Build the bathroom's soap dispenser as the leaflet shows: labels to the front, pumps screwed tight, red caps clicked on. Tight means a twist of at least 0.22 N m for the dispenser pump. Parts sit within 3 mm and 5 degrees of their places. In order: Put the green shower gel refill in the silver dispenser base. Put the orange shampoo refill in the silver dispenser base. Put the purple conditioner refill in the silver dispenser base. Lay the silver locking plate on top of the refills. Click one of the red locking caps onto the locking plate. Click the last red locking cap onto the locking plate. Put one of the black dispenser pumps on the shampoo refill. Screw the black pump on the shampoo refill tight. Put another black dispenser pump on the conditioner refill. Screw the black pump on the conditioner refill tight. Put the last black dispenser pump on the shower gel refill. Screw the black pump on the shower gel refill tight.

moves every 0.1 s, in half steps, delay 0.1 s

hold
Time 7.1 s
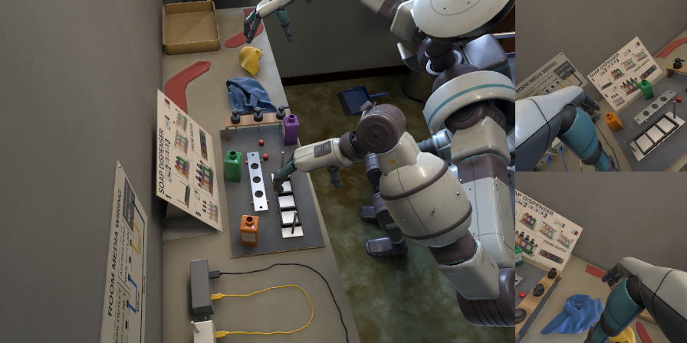C554 R509684531500600500400500501119t521486652i530630654m506630655e580674628 L532686377500600500600500498119t521513652i530370654m506370654e627694309

hold
Ri501500500m501500500
Ri503500500m502500500
Rm503500500
Ri503501500
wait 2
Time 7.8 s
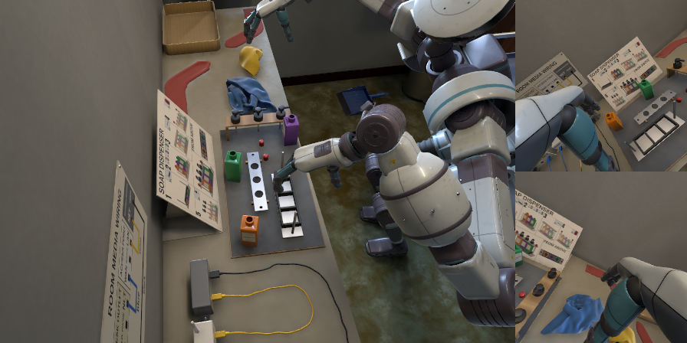C554 R509684531500600500400500501119t521486652i534630654m509630655e580674628 L532686377500600500600500498119t521513652i530370654m506370654e627694309

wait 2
R500496500 L500496500
R500486500e495500496 L500488500e505482498
R502474501e494494493 L502476501e510466498
R502462501e497484492 L503462499e512454498
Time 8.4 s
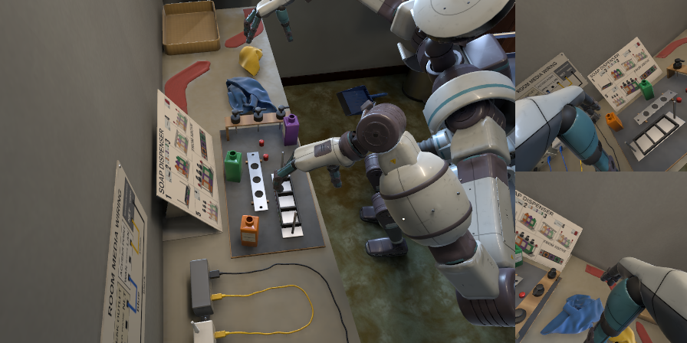C554 R509682531500600500400500501119t521486652i534630654m509630655e579673628 L531684376500600500600500498119t521513652i530370654m506370654e628691309

R502454501e499472493 L503452499e504452500
R501446498e497464492 L500444500e497454501
R499438497e496458490 L500438500e488458503
R498442499499500502500e497458492 L498444499499500502500e492458503
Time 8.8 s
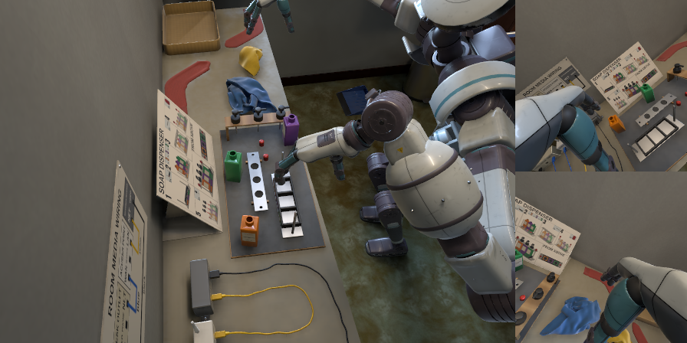C554 R509672531500600500400500501119t521486652i534630654m509630655e579666626 L532674377500600500600500498119t521513652i530370654m506370654e627682310

R500454500e500464496 L498454499e497464503
R502460501e502466496 L500458500e497466501
R500460500e500466496 L502460501e499466502
R500462500e500466496 L500462500e499466502
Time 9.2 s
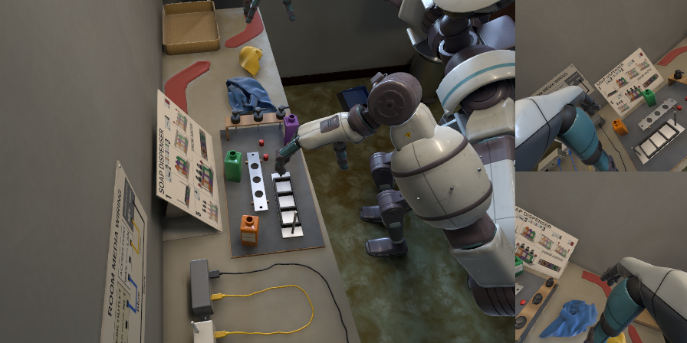C554 R509662531499600499400499501119t521486652i534630654m509630655e579659625 L532664376499600499600501498119t521513652i530370654m506370654e626674310

R500460500e502464496 L500462500e501466503
R500456500e503458497 L500458500e501460503
R500450500e503454497 L502452501e501456503
R500448500e504452495 L502446501e499454502
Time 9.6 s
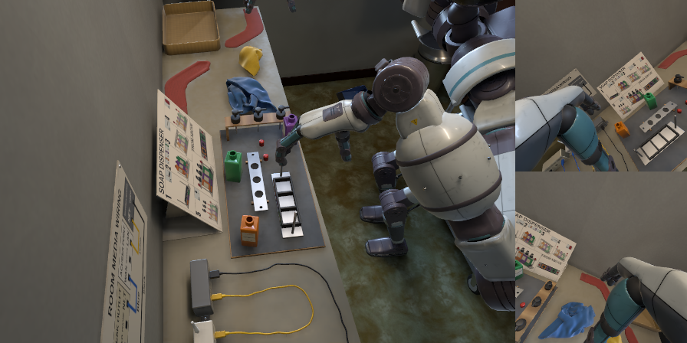C554 R509654531499600499400499501119t521486652i534630654m509630655e580651624 L532655376499600499600501498119t521513652i530370654m506370654e626666311

R500452500502500501500e506452496 L500450500e501452503
R500452500e506450496 L498450499502500501500e503452503
R500452500e508450497 L498452499e504452502
R500454500e510454498 L500456500e504456502
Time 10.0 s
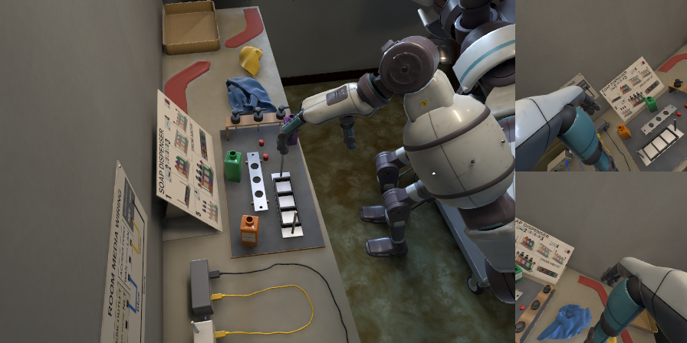C554 R509643531499600500400499501119t521486652i534630654m509630655e581641624 L532645376499600500600501498119t521513652i530370654m506370654e626657311

R500460500e510458498 L500460500e503458503
R500464500e512460498 L500462500e507456503
R499474502e515462500 L498472499e515454500
R498490499499500497500e511478500 L500488500499500497500e511472500
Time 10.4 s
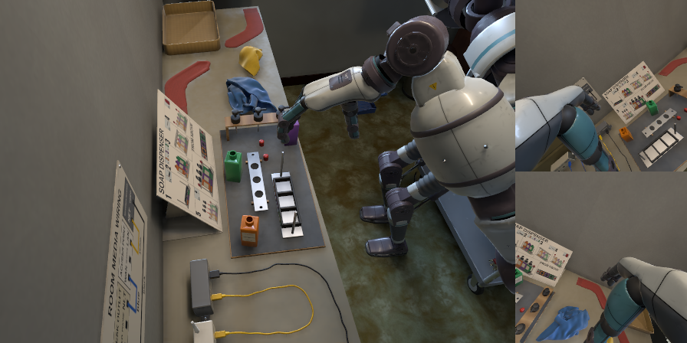C554 R509635531498600500400498501119t521486652i534630654m509630655e583632623 L532637376499600500600501498119t521513652i530370654m506370654e628648311

R498502499e504496500 L498502499
L497504501
hold
hold
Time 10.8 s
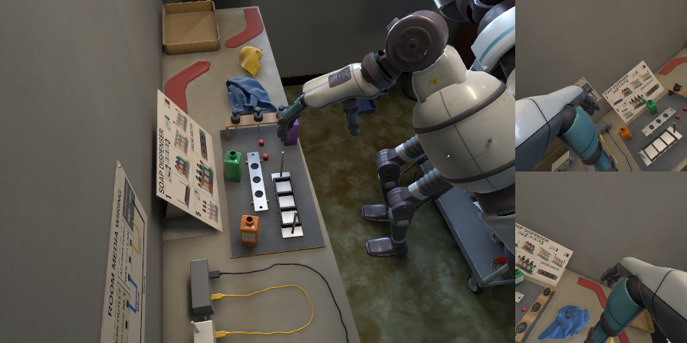C554 R509636531500600500400500501119t521486652i534630654m509630655e583632623 L531637377500600500600500498119t521513652i530370654m506370654e628647312

hold
hold
B500501500
B500504500
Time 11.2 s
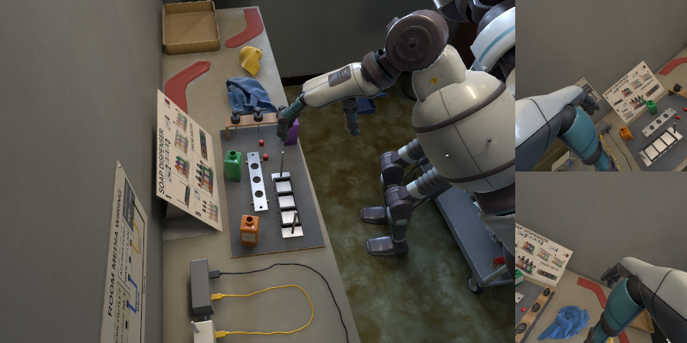C554 R509635531500600500400500501119t521486652i534630654m509630655e583632623 L532636377500600500600500498119t521513652i530370654m506370654e628647312

B500508500
B500512500
B500516500
B500520500
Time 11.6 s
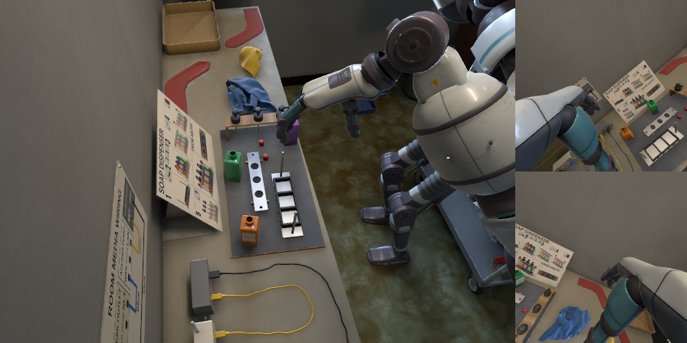C554 R509635527500600500400500501119t521486652i534630654m509630655e583632619 L531636373500600500600500498119t521513652i530370654m506370654e628647307

B500524500
B500527500
B500530500
B500532500
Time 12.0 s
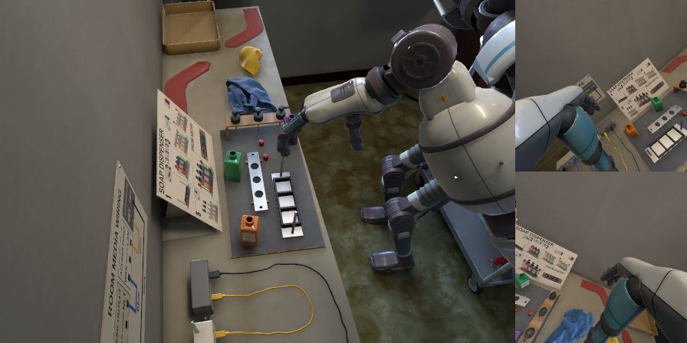C554 R509635517500600500400500501119t521486652i534630654m509630655e583632608 L531636363500600500600500498119t521513652i530370654m506370654e628647297

B500534500
B500537500
R500500500 B500539500
B500540500
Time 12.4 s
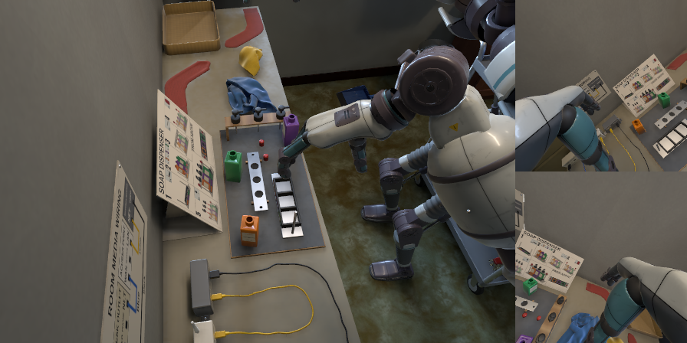C554 R509635503500600500400500501119t521486652i534630654m509630655e583632593 L531636349500600500600500498119t521513652i530370654m506370654e628647282

B500540500
B500541500
B500542500
B500542500
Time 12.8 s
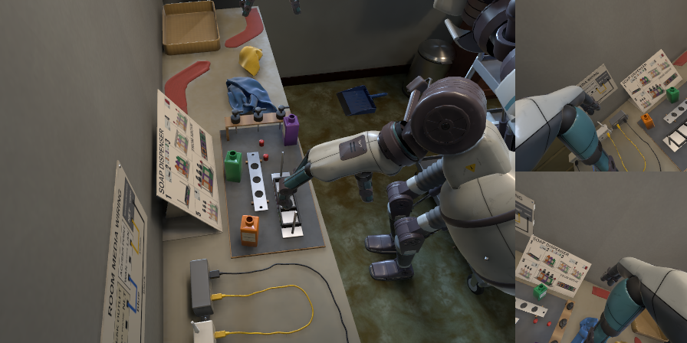C554 R509635487500600500400500501119t521486652i534630654m509630655e583632577 L531636332500600500600500498119t521513652i530370654m506370654e628647265

B500541500
B500539500
B500538500
B500536500
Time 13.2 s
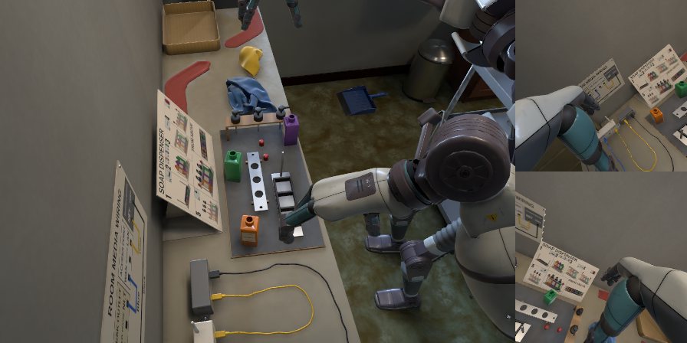C554 R509635472500600500400500501119t521486652i534630654m509630655e583632564 L531637317500600500600500498119t521513652i530370654m506370654e627647253

B500534500
B500532500
B500530500
B500526500
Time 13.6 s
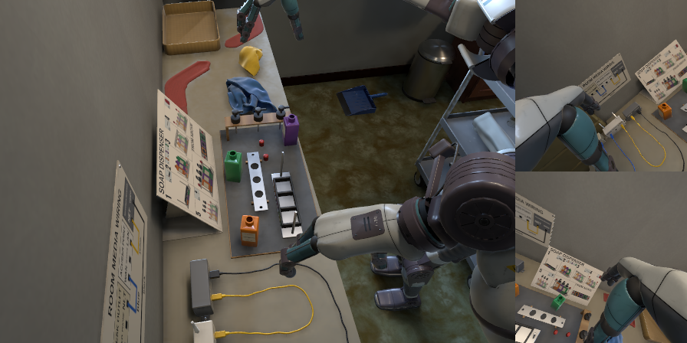C554 R508635456500600500400500501119t521486652i534630654m509630655e583632547 L531636302500600500600500498119t521513652i530370654m506370654e627647236

B500523500
B500519500
B500516500
B500511500
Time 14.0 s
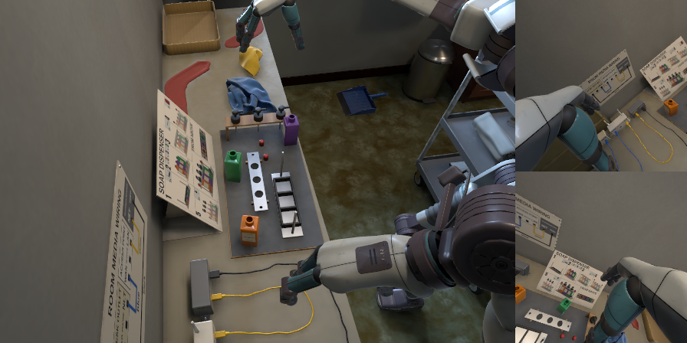C554 R508635447500600500400500501119t521486652i534630654m509630655e583632539 L531637293500600500600500498119t521513652i530370654m506370654e627647228

B500508500
hold
hold
hold
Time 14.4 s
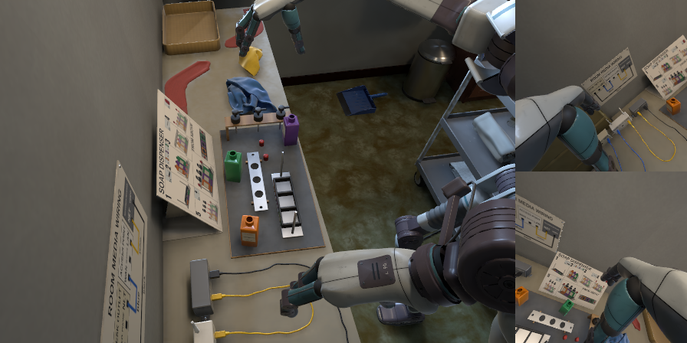C554 R508635444500600500400500501119t521486652i534630654m509630655e583632537 L531637290500600500600500498119t521513652i530370654m506370654e627647226

hold
hold
hold
hold
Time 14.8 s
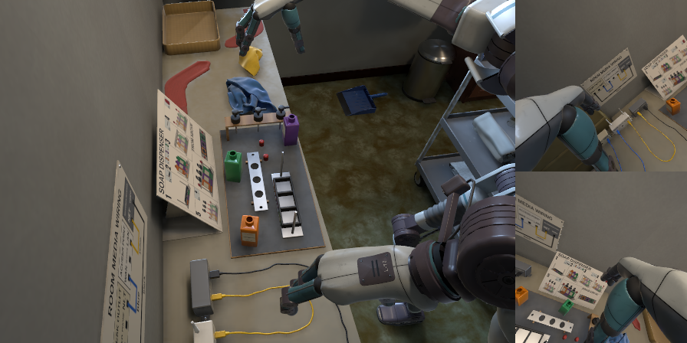C554 R508635445500600500400500501119t521486652i534630654m509630655e583632537 L531636291500600500600500498119t521513652i530370654m506370654e627647226

hold
R501504498498500499500
R501506492494500498500
R500510485488502497500
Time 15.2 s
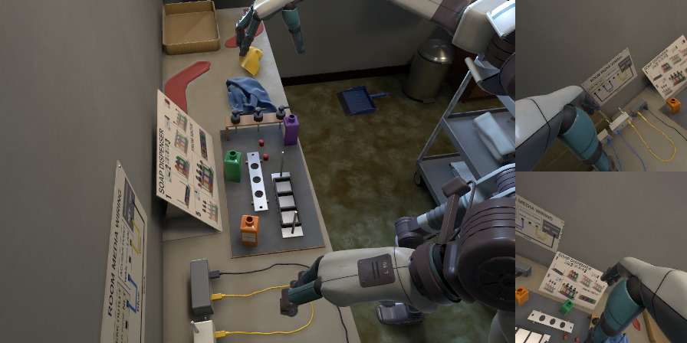C554 R508636444500600499400500501119t521486652i534630654m509630655e583632537 L531636291500600500600500498119t521513652i530370654m506370654e627647226

R501514477484502496500e505506504
R503520473483502495500e507506505
R505520467479502493500e508508508
R507524464473504491500e508514508
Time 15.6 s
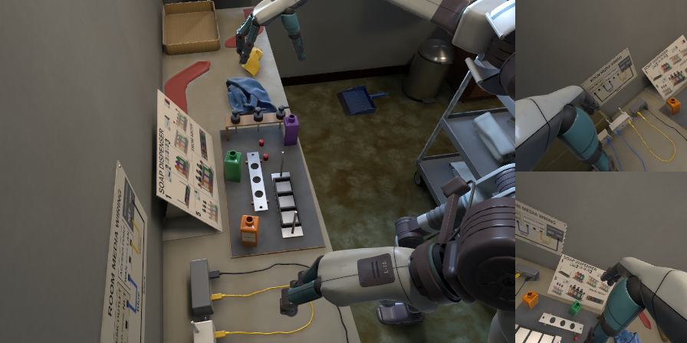C554 R509638439503599488400503502119t521486652i534630654m509630655e583634537 L531636291500600500600500498119t521513652i530370654m506370654e627647226

R509524458468506489500e509516508
R511524453464506487500e510518507
R513522449461508484500e510518507
R515524445457510479500e512520507
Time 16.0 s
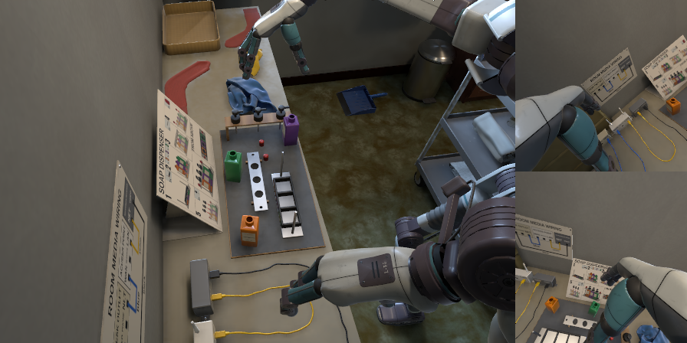C554 R511642431509595470401511504119t521486652i534630654m509630655e584636538 L531636291500600500600500498119t521513652i530370654m506370654e627647226

R518520442454514476500e515522511
R519516441449516472500e517522512
R519512441446518468500e517524512
R517506444443520465500e519526512
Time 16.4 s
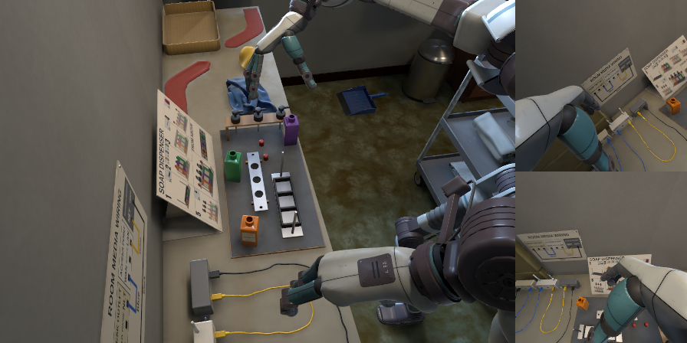C554 R515646416521575437405531506119t521486652i534630654m509630655e587641540 L531636291500600500600500498119t521513652i530370654m506370654e627647226

R516498446441524460500e519526510
R510490450439526454500e519526510
R506484455437528449500e519524510
R498480464437530445500e519526510
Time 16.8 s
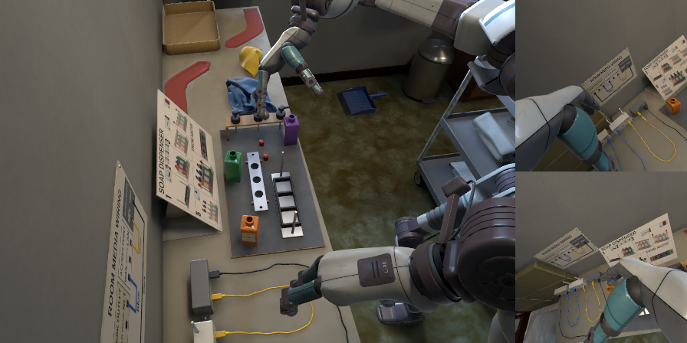C554 R518643404524537410419559502119t521486652i534630654m509630655e591646542 L531636291500600500600500498119t521513652i530370654m506370654e627647226

R490472472437532443500e519522510
R480470481438532441500e517520507
R475468487438532437500e515520506
R467468497437532434500e513520505
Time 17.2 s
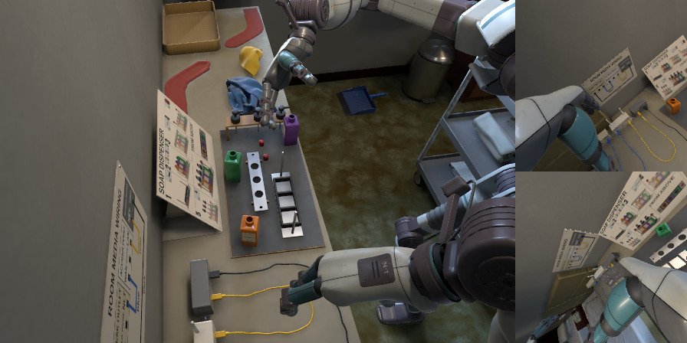C554 R515636398508488401448584486119t521486652i534630654m509630655e594650544 L531636291500600500600500498119t521513652i530370654m506370654e627647226

R464466504435532433500e513518505
R459466511433530432500e511514505
R457460514431528432500e506512501
R457456519430524434500e503508499
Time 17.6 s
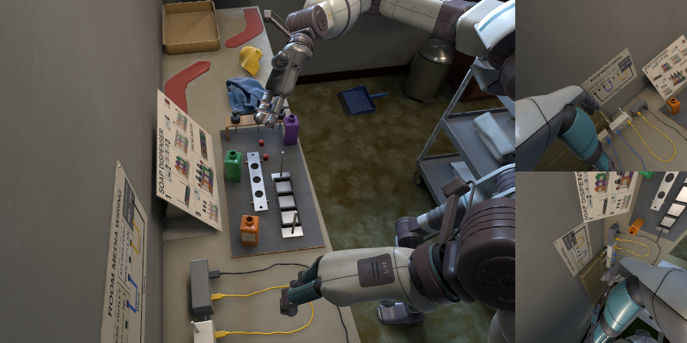C554 R507628399478453414479588457119t521486652i534630654m509630655e595652544 L531636291500600500600500498119t521513652i530370654m506370654e627647226

R463452521429522437500e499506497
R467446521428520443500
R474442520430516451500
R480438522430514455500
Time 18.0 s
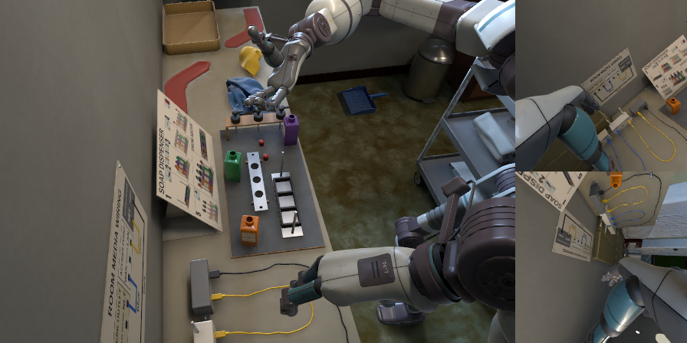C554 R497616405438437454505555417119t521486652i534630654m509630655e594652544 L531636291500600500600500498119t521513652i530370654m506370654e627647226

R487440521432512460500e483496488
R491442522433512463500e479492487
R495448522434510466500e478488486
R496460524436510466500e478488486
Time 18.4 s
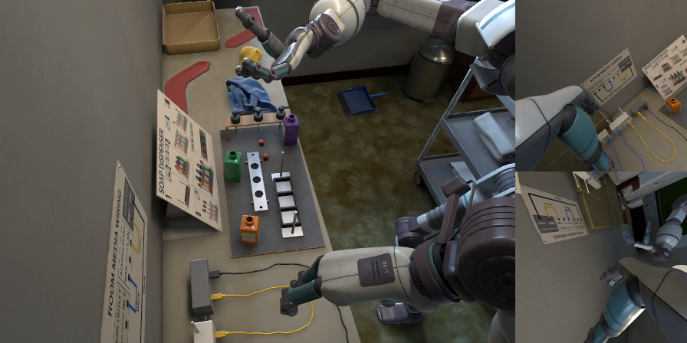C554 R493605411418444489507509401119t521486652i534630654m509630655e591650541 L531636291500600500600500498119t521513652i530370654m506370654e627647226

R498468525438510467500e478486486
R495484528439510465500e478486486
R492498529438510463500e478484486
R487518531437512458500e475486483
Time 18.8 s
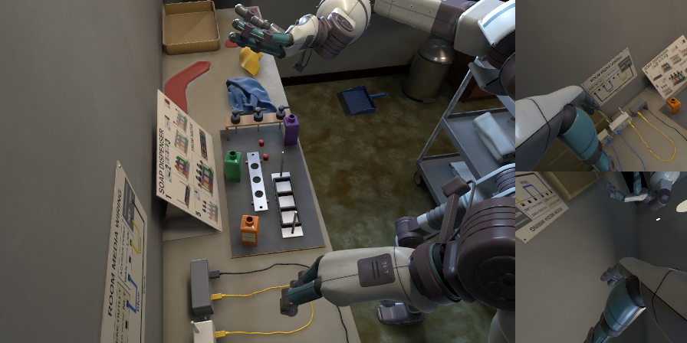C554 R491601418407467515498465407119t521486652i534630654m509630655e587647539 L531636291500600500600500498119t521513652i530370654m506370654e627647226

R479538530435512453500e474486480
R467566527431514447500e471490477
R456588527428518443500e468490473
R453612524430520440500e467494471
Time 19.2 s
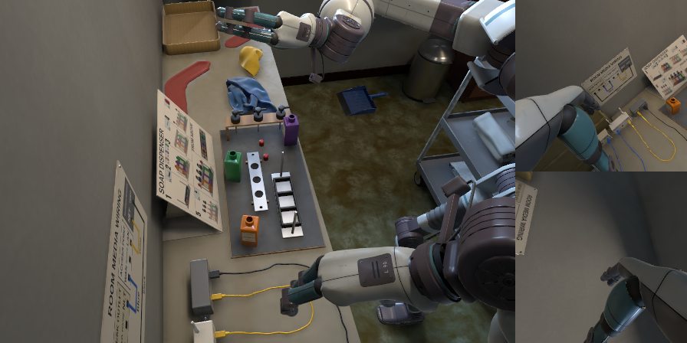C554 R486612425405511528472431433119t521486652i534630654m509630655e581645535 L531636291500600500600500498119t521513652i530370654m506370654e627647226

R456624521432524441500e467498471
R464624517437528443500e469498471
R472622514442530447500e469498470
R482618512447532451500e473498471
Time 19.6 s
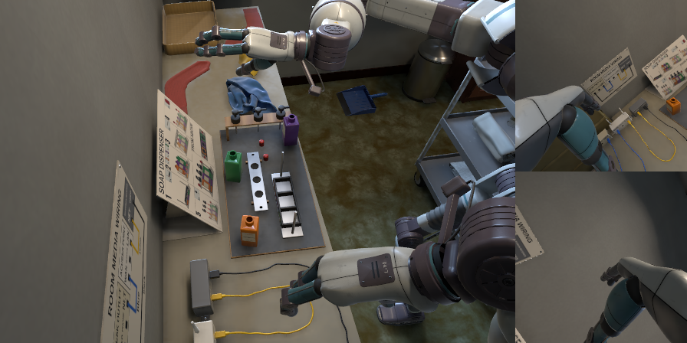C554 R478639429424559526435428476119t521486652i534630654m509630655e576645529 L531636291500600500600500498119t521513652i530370654m506370654e627647226

R492612509452536454500e473500471
R500600511457536458500e475498472
R506596507463538460500e476500475
R512586507467538464500e478500475
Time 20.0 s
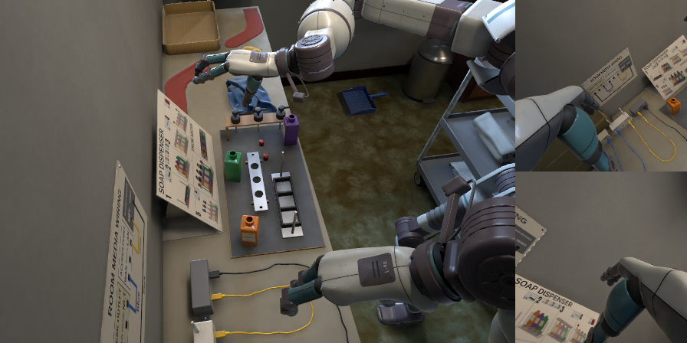C554 R478662431452586516415449515119t521486652i534630654m509630655e571645525 L531637291500600500600500498119t521513652i530370654m506370654e627647226

R515572506473538467500e478498475
R518568508478536469500e482500477
R520558504481534472500e482500477
R522548505484532476500e484498480
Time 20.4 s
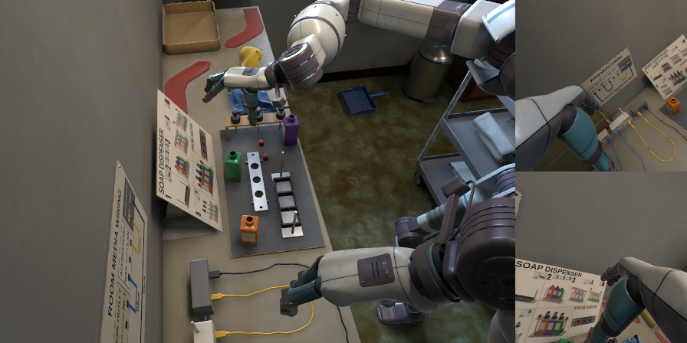C554 R482678433475597508415475545119t521486652i534630654m509630655e568645520 L531636291500600500600500498119t521513652i530370654m506370654e627647226

R522546505487532479500e486500483
R520536504491528481500e487498484
R520530504494524484500e487498484
R518526503495522485500e490498487
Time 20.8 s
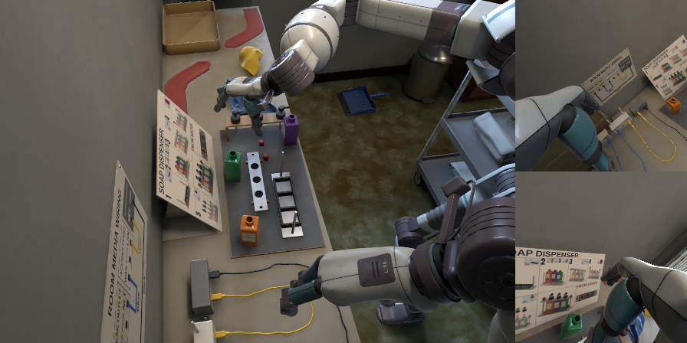C554 R488687433490600502424491564119t521486652i534630654m509630655e565645517 L531636291500600500600500498119t521513652i530370654m506370654e627647226

R516522503497518488500e492500488
R512514503498514490500e493498491
R510512502499512493500e494500493
R508508501498510495500e494500493
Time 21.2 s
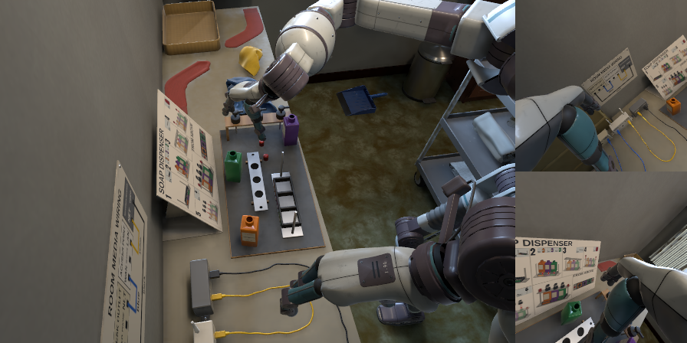C554 R491691434497600500431498572119t521486652i534630654m509630655e564645516 L531636291500600500600500498119t521513652i530370654m506370654e627647226

R504502500
hold
R500502500501500498500
hold
